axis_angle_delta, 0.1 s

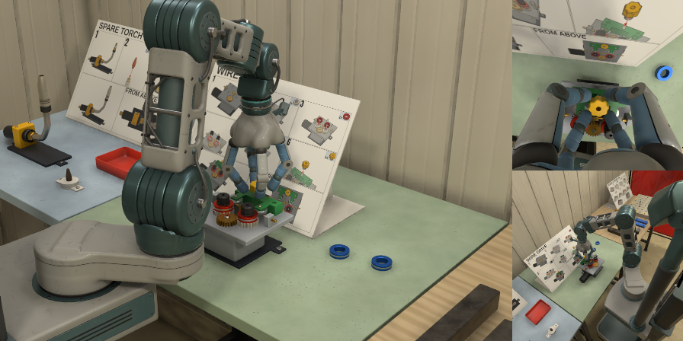R 474 -7 960, 0 0 -100, -55 -83 0, 38, tips 0 -27 157, 29 0 158, 0 30 157, -27 0 157. Base. Camera -473 -1022 1631, 62 66 -42, 73 -68 -1

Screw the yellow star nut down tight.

position: 0.0 0.0 0.0; rotation: 0.00 0.00 1.00 26.0; gripper: 4.6; thumb: 0.0 -0.5 0.0; index: 0.3 0.0 0.0; middle: 0.0 0.2 0.0; ring: -0.5 0.0 0.0
base: 0.0 0.0 0.0
